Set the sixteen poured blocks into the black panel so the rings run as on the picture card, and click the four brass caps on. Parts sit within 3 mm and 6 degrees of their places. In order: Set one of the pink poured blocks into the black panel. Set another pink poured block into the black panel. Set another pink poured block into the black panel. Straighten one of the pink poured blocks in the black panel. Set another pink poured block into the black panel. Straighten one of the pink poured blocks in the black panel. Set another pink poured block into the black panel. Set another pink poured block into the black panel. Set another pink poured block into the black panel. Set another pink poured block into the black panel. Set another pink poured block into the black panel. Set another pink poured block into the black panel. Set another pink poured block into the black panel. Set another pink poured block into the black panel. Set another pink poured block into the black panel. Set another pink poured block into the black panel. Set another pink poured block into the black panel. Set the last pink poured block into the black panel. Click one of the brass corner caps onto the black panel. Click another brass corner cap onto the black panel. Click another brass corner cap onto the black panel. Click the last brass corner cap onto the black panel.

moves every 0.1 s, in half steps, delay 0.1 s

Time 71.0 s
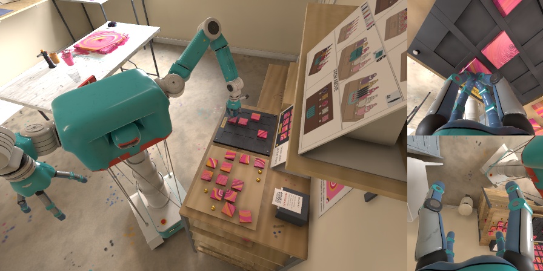C550 R394631308499600501584500555126t500427623i572500623m500572623r428500623e332611294 L537721468502600496593497464004t500509623i508500624m500492624r492500624e504608499

L500484500503500500500t500498499i495500498m500504498r504500498
L500480500504500502500t500494497i490500495m500509495r510500495
L500478500505500504500m500509495
L500484500504500502500
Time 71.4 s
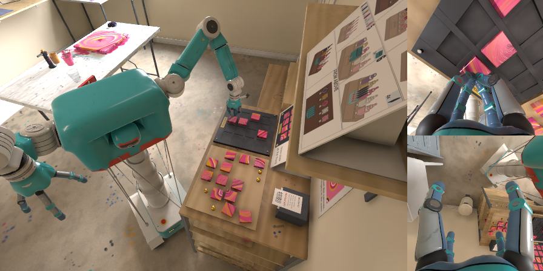C550 R394631308499600501584500555126t500427623i572500623m500572623r428500623e332611294 L537718468501600498593499464001t500507624i507500625m500493624r493500624e502607499

L500490500m500509496
hold
hold
hold
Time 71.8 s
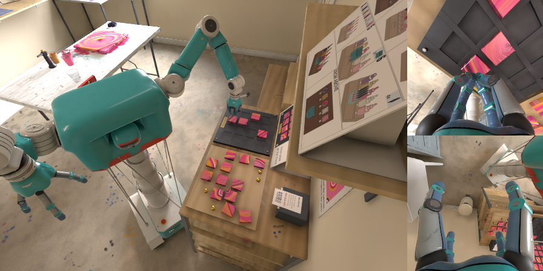C550 R394631308499600501584500555126t500427623i572500623m500572623r428500623e332611294 L537716468500600500593500464001t500507624i507500624m500493624r493500624e502607500

hold
Lt500495497
Lm500508495r508500495
hold
Li492500495
Lm500508496r508500496
hold
Li492500496
Lm500507496
Lt500496497
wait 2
L497502500r507500496
L497506500t500501499i499500498m500501498r501500498
L497512500t500515501i514500500m500486500r486500500
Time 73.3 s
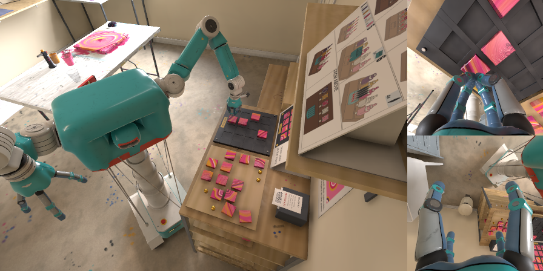C550 R394631308499600501584500555126t500427623i572500623m500572623r428500623e332611294 L536717468500600500593500464002t500508623i507500624m500492624r493500624e502607499

L497518500t500523501i527500500m500474500r473500500
L496516501t500524500i527500500m500474500r473500500
L498510501i518500499r482500499
L498506501
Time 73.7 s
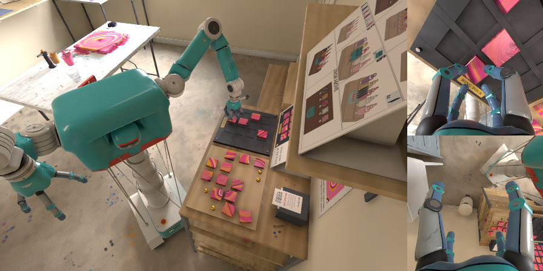C550 R394631308499600501584500555126t500427623i572500623m500572623r428500623e332611294 L536721467500600500593500464048t500531624i530500624m500470624r470500624e505608498

Lt500502500m500497500
Lr499500500
L500498500
Lt500499500i499500500m500501500
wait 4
L498504501
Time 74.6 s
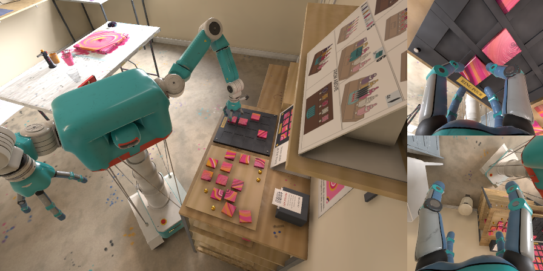C550 R394631308499600501584500555126t500427623i572500623m500572623r428500623e332611294 L536721467500600500593500464055t500534623i534500623m500466623r465500623e506609498

L498510501500502500500
L498516501
L498520501
L500518500
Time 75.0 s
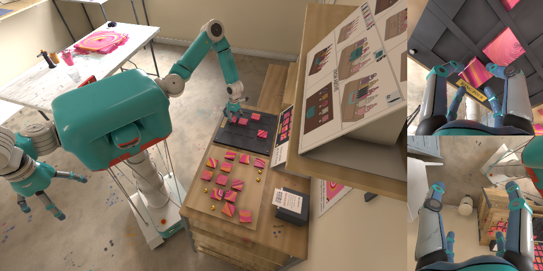C550 R394631308499600501584500555126t500427623i572500623m500572623r428500623e332611294 L536725467500600500593500464055t500534623i534500623m500466623r465500623e508610496

L501512502
hold
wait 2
Lt500495500i495500500m500506500r505500500
hold
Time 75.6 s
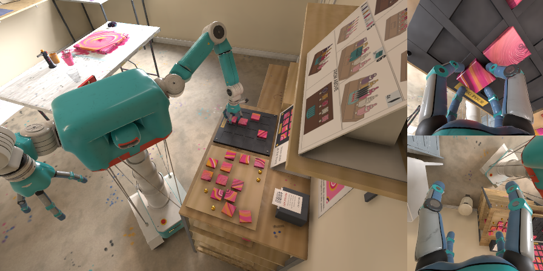C550 R394631308499600501584500555126t500427623i572500623m500572623r428500623e332611294 L536727467500600500593500464055t500534623i534500623m500466623r465500623e510611496

Lt500495500i495500500m500506500r505500500
Lt500500499i498500500m500506500r505500500
Lt500498499m500503499r502500499
Lt500493498i493500498m500507497r506500498
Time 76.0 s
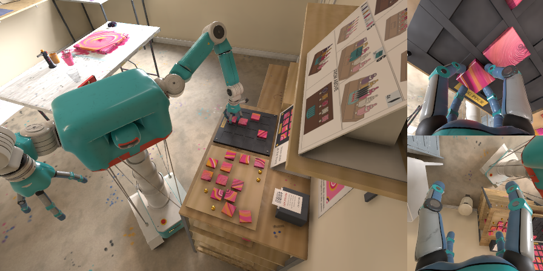C550 R394631308499600501584500555126t500427623i572500623m500572623r428500623e332611294 L536727467500600500593500464048t500532624i531500623m500471624r469500623e510611496

Lt500489497i488500496m500511495r511500496
Lt500488497i485500495m500514495r513500496
L498494501r513500496
L498484501i487500496
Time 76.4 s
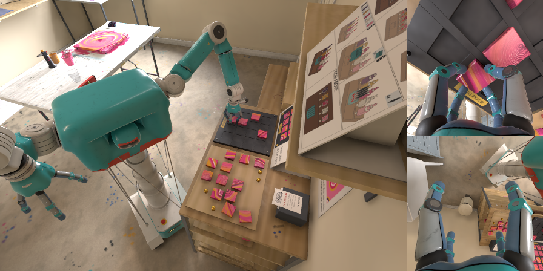C550 R394631308499600501584500555126t500427623i572500623m500572623r428500623e332611294 L536727467500600500593500464045t500531623i529500623m500472623r470500623e510611496

L498474501
L500468500
L503474500496500498500
L505488504492500496500
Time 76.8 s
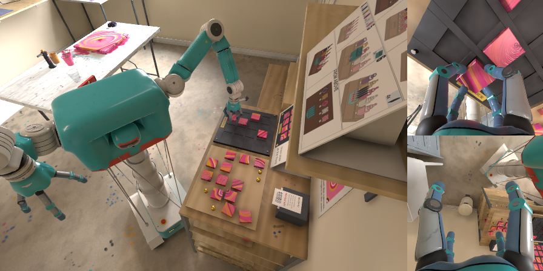C550 R394631308499600501584500555126t500427623i572500623m500572623r428500623e332611294 L536722468500600499593499464045t500531623i529500623m500472623r471500623e505608498

L505500506493500498500
L504508505494500499500
L501512502e504510505
L500510500e506510501
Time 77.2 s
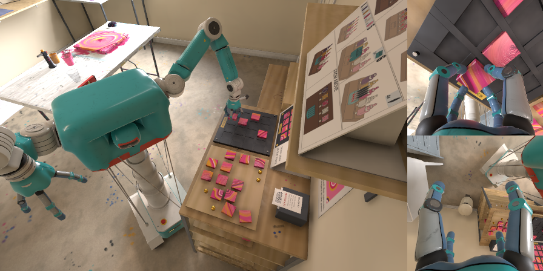C550 R394631308499600501584500555126t500427623i572500623m500572623r428500623e332611294 L537723468502600494593496464045t500531623i529500623m500472623r471500623e505609498

L500504500
hold
hold
hold
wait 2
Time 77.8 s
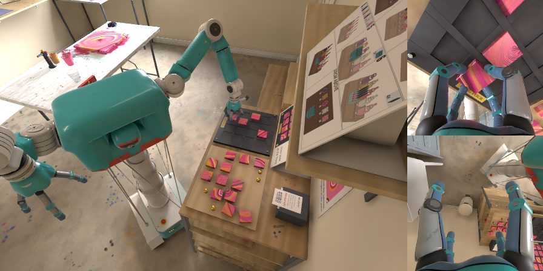C550 R394631308499600501584500555126t500427623i572500623m500572623r428500623e332611294 L537724468502600494593496464045t500531623i529500623m500472623r471500623e506610498

L497500500
L496504498
L496504495
L498504497
L497504500i487501496r513501496
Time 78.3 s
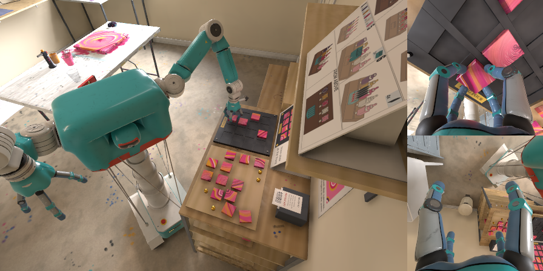C550 R394631308499600501584500555126t500427623i572500623m500572623r428500623e332611294 L536725467502600494593496464045t500531623i529500623m500472623r471500623e507610498

L498504501i487501496r513501496
L498504504i487501496r513501496
L498504504503500500500i487501496r513501496
L500502500507500502500i487501495r513501496
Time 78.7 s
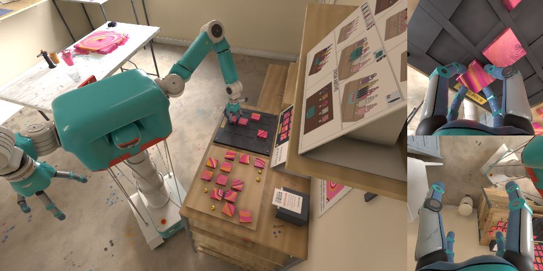C550 R394631308499600501584500555126t500427623i572500623m500572623r428500623e332611294 L536726468502600494593496464045t500531623i529500623m500472623r471500623e508611497

L500504497510500503500i487501495m500513496r513501496
L502502499507500502500i487501495r513501496
Li487501496r513501496
Li487501496r513501496
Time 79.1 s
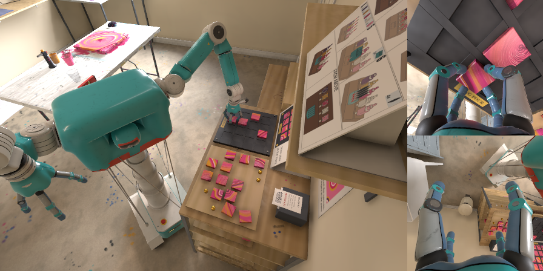C550 R394631307499600501584500555126t500427623i572500623m500572623r428500623e332611294 L536727467500600500593500464045t500530623i529500623m500472623r471500623e510612496

Li487501496r513501496
Lt500492497i490501497m500510497r510501497
L502500499t500497499i496500499m500503499r503500499
L502498499t500501500i501500500m500499500r499500500
L502496499t500502500i502500500m500498500r498500500
L502492499t500503500i503500500m500498500r497500500
L500486500i502500500r498500500
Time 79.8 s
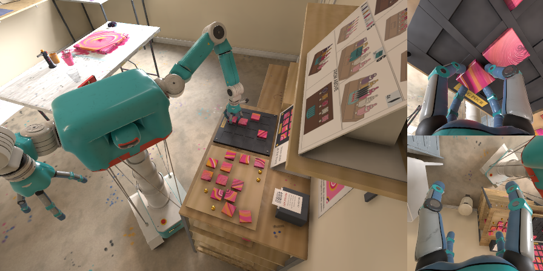C550 R394631308499600501584500555126t500427623i572500623m500572623r428500623e332611294 L536727467500600500593500464049t500532623i531500623m500470623r469500623e510611496

L499480498i501500500m500499500r499500500
L498474494m500498500
L495470484i501500500m500498500
L488474454m500498500r499500500
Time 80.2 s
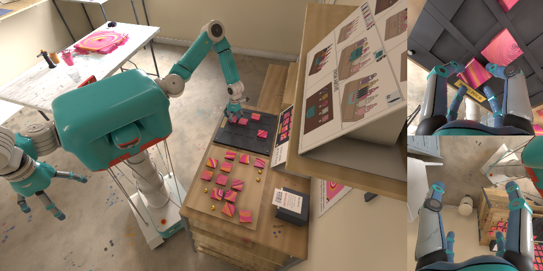C550 R394631308499600501584500555126t500427623i572500623m500572623r428500623e332611294 L536722466500600500593500464053t500534623i533500623m500468623r467500623e507609497

L483484423
L474494397
L467498380500502500500
L458498375
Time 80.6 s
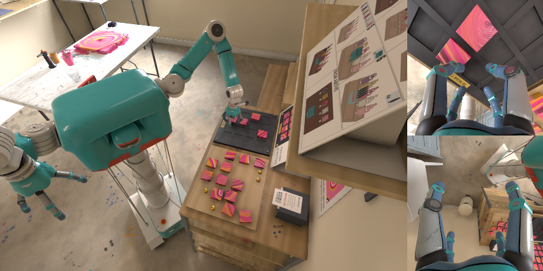C550 R394631308499600501584500555126t500427623i572500623m500572623r428500623e332611294 L532720451500600500593500464054t500534623i533500623m500467623r467500623e511612494

L451498372
L446500376
L440500378e573556407
L435500381498502501500
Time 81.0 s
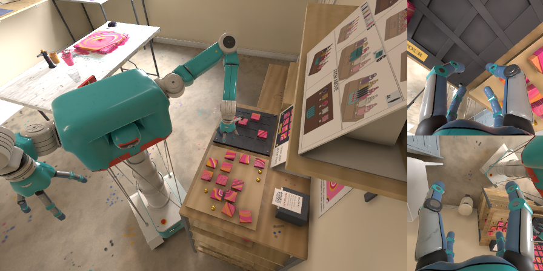C550 R394631308499600501584500555126t500427623i572500623m500572623r428500623e332611294 L522720423500600500593500462054t500534623i533500623m500467623r466500623e527623481

L430502385
L436506403
L446506423
L466506453e509522431
